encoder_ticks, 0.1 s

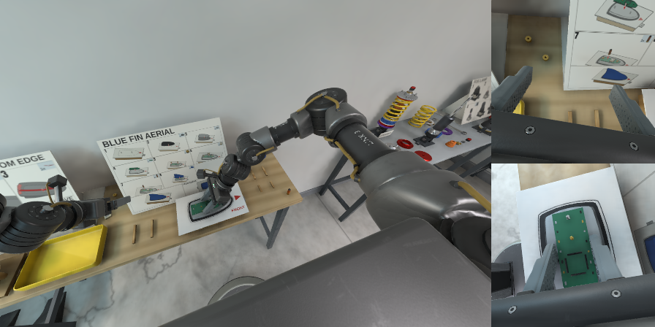R joints 86 21 -115 107 -28 -5 -101, 453 22 59, -1 62 -79, 100 2 0, 41. L joints 59 59 -59 134 -76 -42 -43, 512 307 146, 65 -14 -74, -21 -98 0, 97. Torso joints 781. Base. Camera 124 -25 624, 63 -22 -75, -32 -95 0
3032,2281,745,3271,1730,1991,900,41,2723,2725,1380,3568,1184,1569,1554,97,781,0,0,2048

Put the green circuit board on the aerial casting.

3032,2281,745,3270,1730,1992,900,56,2724,2725,1380,3568,1183,1569,1554,97,781,0,0,2048
